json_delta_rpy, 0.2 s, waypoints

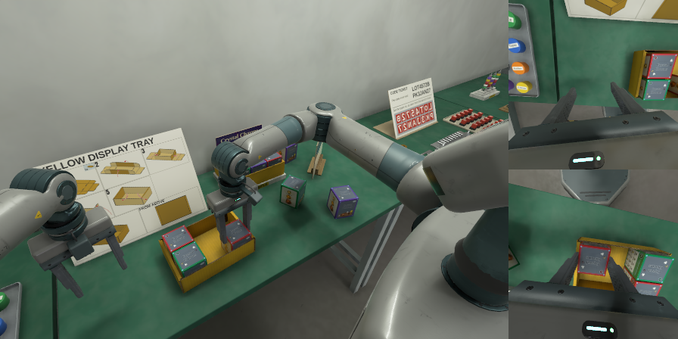R 513 -25 883, 0 0 -100, 17 99 0, 67. L 590 304 947, 0 0 -100, -2 -100 0, 84. Base. Camera 114 292 1503, 56 -56 -61, -70 -71 0

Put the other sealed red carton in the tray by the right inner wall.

{"right": {"position": {"x": -0.2, "y": 0.2, "z": -0.8}, "rotation": {"roll": -0.1, "pitch": 0.1, "yaw": 0.0}, "grip": 0.65}, "left": {"position": {"x": 0.4, "y": 0.0, "z": 0.1}}, "base": {"forward": -0.1, "left": 0.0, "turn_left": 0.0}}
